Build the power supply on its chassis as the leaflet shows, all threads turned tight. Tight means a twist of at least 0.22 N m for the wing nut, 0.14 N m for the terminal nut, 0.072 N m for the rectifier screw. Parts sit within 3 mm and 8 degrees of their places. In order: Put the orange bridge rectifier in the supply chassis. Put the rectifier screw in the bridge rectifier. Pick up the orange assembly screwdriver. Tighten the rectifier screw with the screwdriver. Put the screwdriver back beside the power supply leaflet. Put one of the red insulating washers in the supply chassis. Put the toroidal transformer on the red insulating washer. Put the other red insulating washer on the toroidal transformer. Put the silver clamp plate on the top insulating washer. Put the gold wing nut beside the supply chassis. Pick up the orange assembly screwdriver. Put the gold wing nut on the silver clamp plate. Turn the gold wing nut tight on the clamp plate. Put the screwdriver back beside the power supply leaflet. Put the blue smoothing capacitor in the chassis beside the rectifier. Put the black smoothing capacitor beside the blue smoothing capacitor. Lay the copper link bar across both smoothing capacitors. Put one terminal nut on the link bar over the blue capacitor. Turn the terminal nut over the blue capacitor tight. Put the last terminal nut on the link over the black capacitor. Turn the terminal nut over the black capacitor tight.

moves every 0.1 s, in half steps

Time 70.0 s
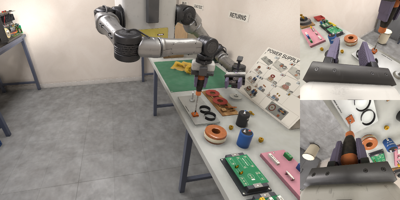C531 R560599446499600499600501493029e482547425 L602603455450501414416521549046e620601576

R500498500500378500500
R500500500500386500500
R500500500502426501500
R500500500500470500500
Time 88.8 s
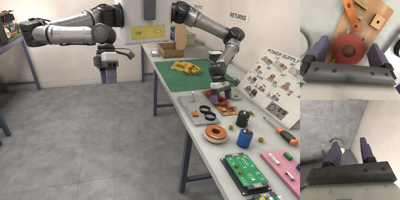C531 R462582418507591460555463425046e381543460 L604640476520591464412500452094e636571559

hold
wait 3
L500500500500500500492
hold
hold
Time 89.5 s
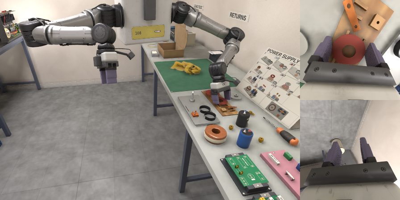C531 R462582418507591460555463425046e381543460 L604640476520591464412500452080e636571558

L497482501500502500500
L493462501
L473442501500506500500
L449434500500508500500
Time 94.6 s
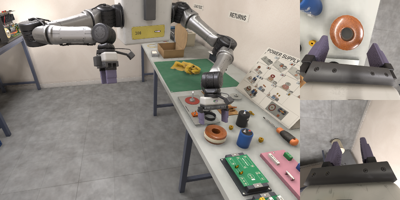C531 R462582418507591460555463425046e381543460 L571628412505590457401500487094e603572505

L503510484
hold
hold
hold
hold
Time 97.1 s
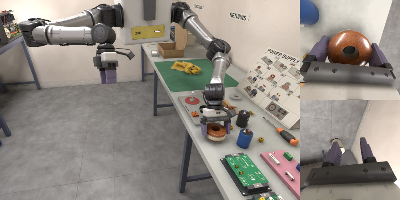C531 R462582418507591460555463425046e381543460 L574637407506590457401500486092e595576502

L492414565498490499500e580468537
L487420598500486500500e589472555
L485438617502484501500e579484562
L482454624499482502500e568494563
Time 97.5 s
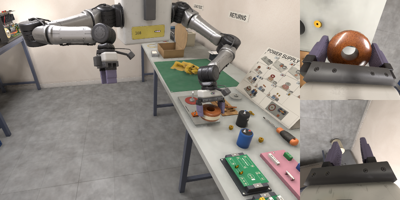C531 R462582418507591460555463425046e381543460 L571624428511590458403500476092e611571512

L481462626499480502500e557500562
L482468628500480500500e547504560
L483472631500480500500e540504556
L481474630498480499500e536506555
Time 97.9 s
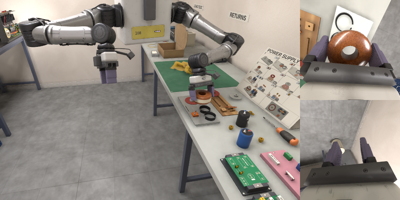C531 R462582418507591460555463425046e381543460 L567619455516590460407500463092e621572524

L483476625500482500500e529508551
L485480608500486500500e522508543
L488486587498490499500e516508536
L492494558e509508524
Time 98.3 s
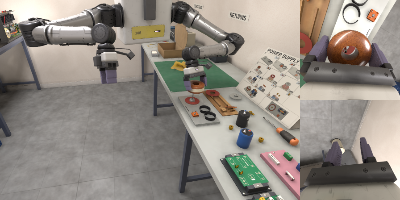C531 R462582418507591460555463425046e381543460 L565617476520590461411500455092e626574534

L494498537499496502500e506506516
L497498516e503502508
L499494506500500500500e500498500
Le501498498
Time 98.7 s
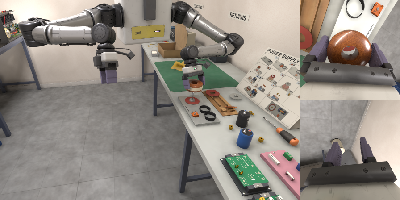C531 R462582418507591460555463425046e381543460 L564618479520590461411500454092e627575536

hold
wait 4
L501492498
hold
hold
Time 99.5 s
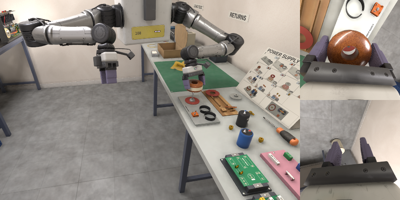C531 R462582418507591460555463425046e381543460 L564618479520590461411500454092e627575536

L501494498
hold
L500496500
L500514500
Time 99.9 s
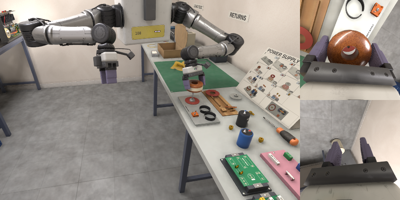C531 R462582418507591460555463425046e381543460 L564618479520590461411500454092e627576536

L498534499
L498548499
L500548500
L502546501e494516508
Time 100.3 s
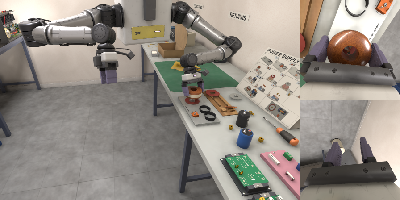C531 R462582418507591460555463425046e381543460 L564629478520590461411500454092e625580538

L502542501e493514506
L500530500e494512504
L500518500e496508503
L500506500e498502499
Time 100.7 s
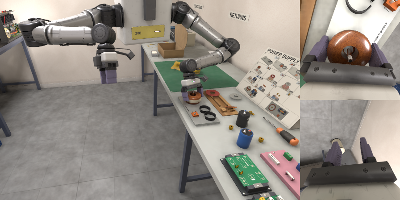C531 R462582418507591460555463425046e381543460 L564636478520590461411500454092e624583539

hold
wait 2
L501500498500500500510
hold
hold
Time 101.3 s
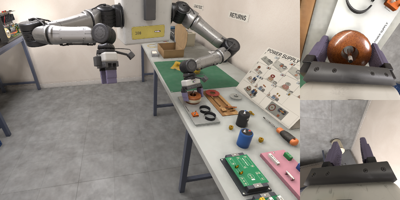C531 R462582418507591460555463425046e381543460 L564636478520590461411500454094e624583539

hold
L499502502
hold
hold
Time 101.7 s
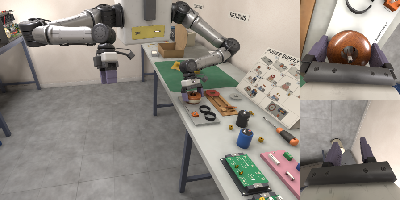C531 R462582418507591460555463425046e381543460 L564637478520590461411500454094e624583539

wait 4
L499500502
hold
hold
hold
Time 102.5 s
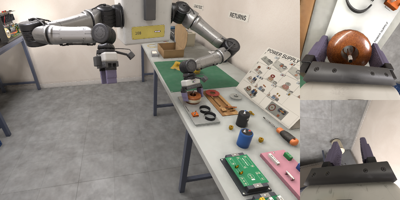C531 R462582418507591460555463425046e381543460 L564637478520590461411500454094e624583539

L500474500
L504444502
L524418514500498500500
L549412532502496501500e546442535
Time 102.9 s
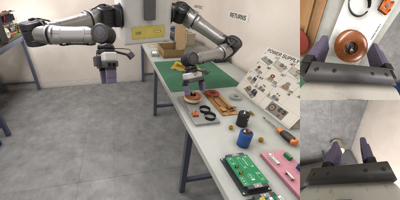C531 R462582417507591460555463426046e381543460 L567625480520590461412500453094e626579539

L579434557504494502500e560434575
L601466572504492502500e561436610
L610498581504490502500e554442634
L607520577504490502500
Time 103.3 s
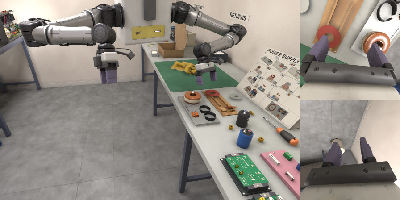C531 R462582418507591460555463425046e381543460 L587619495521591465414500448094e638566560

L586544561504492502500
L562558542504494502500
L531556523
L511540510
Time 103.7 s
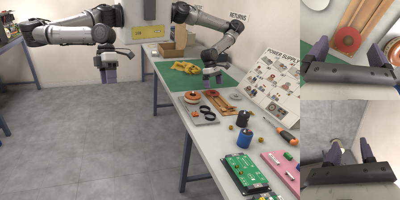C531 R462582418507591460555463425046e381543460 L598629503521592467416500445094e641562575

L502520501
hold
L500500500
hold
hold
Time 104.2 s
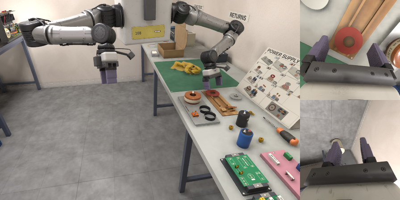C531 R462582418507591460555463425046e381543460 L598631503521592467416500445094e641563576

L505522494500498500500
L511542485
L511546485
L508534488
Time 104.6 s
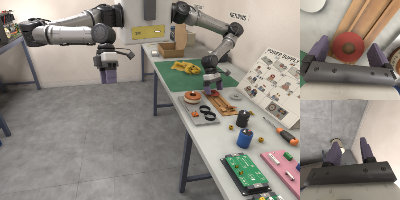C531 R462582418507591460555463425046e381543460 L600638500522592467417500445094e640566574

L504518495
L501506498
hold
L500500500500500500481
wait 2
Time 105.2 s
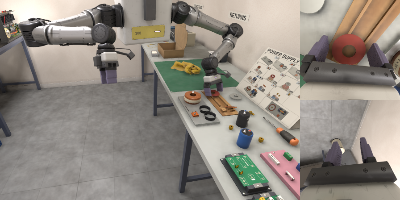C531 R462582418507591460555463425046e381543460 L601640500522592467417500445094e639567573

hold
hold
hold
hold
L500500500500500500493
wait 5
L498480499500502500504e504486497
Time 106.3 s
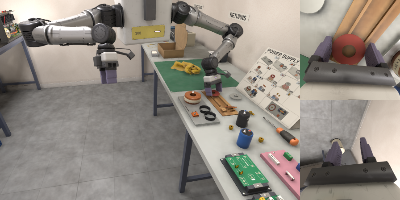C531 R462582418507591460555463425046e381543460 L601640500522592467417500445080e639567573

L495458496500504500500
L479432484500508500500
L456420471500512500500
L426424454500518500500
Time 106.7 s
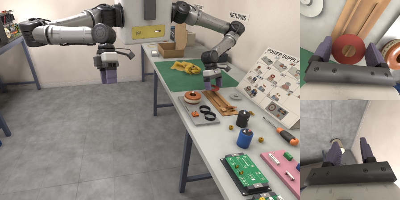C531 R462582418507591460555463425046e381543460 L596628497520592466414500449080e640564570

L406440442500522500500e482516401
L392458434500524500500e471526383
L393472432500522500500e461528380
L407490443500518500500e459528399
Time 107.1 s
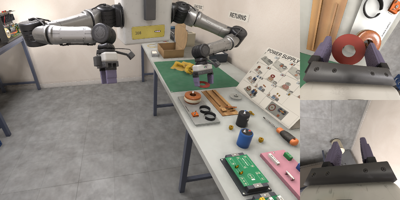C531 R462582418507591460555463425046e381543460 L576618484515592464407500463080e635569549

L428502455500512500500
L455516474499508502500
L476520486
L491516496500502500500
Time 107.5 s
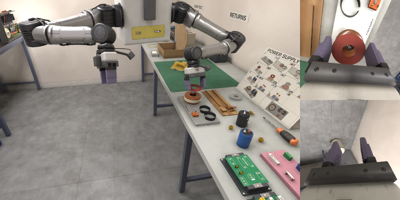C531 R462582418507591460555463425046e381543460 L565620478512592463405500469080e629573538

hold
hold
hold
hold
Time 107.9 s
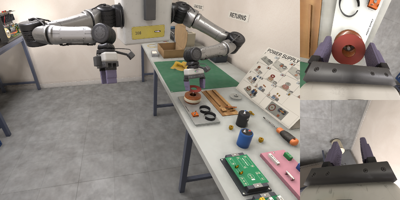C531 R462582418507591460555463425046e381543460 L564621478512592463405500470080e628574537

L500516500
L500530500
L498532499
L500524500
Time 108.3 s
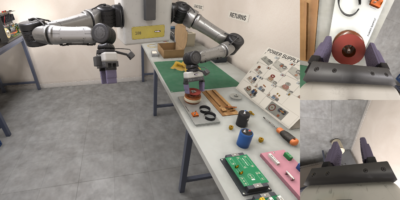C531 R462582418507591460555463425046e381543460 L564626477512592463405500470080e628576538

L500518500
L500516500
hold
L500504500
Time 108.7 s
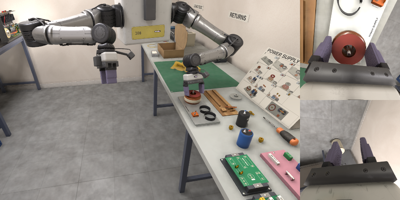C531 R462582418507591460555463425046e381543460 L564629477512592463405500470080e627577539

hold
hold
L500500500500500500510
L500500500500500500509
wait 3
